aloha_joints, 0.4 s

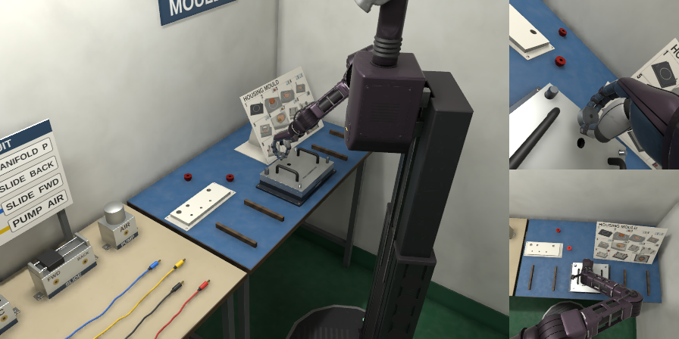R joints -30 66 -16 114 1 -49 88, 313 -379 117, 1 0 -100, 88 -47 1, 26, tips 12 20 104, 20 58 105, 6 58 105, -8 35 47, -18 35 42. Torso joints 880. Base. Camera 242 1108 1070, 10 -82 -57, -99 -11 0
[-0.519, 1.157, -0.288, 1.981, 0.020, -0.860, 1.539, 0.32, 0.012, 0.020, 0.104, 0.020, 0.058, 0.105, 0.006, 0.058, 0.105, -0.008, 0.035, 0.047, -0.018, 0.035, 0.042, 0.880, 0.000, 0.000, 0.000]

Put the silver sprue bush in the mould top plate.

[-0.624, 1.116, -0.261, 1.901, -0.089, -0.771, 1.624, 0.13, 0.018, 0.061, 0.083, 0.017, 0.035, 0.097, 0.004, 0.037, 0.096, -0.008, 0.035, 0.047, -0.018, 0.035, 0.043, 0.881, 0.000, 0.000, 0.000]
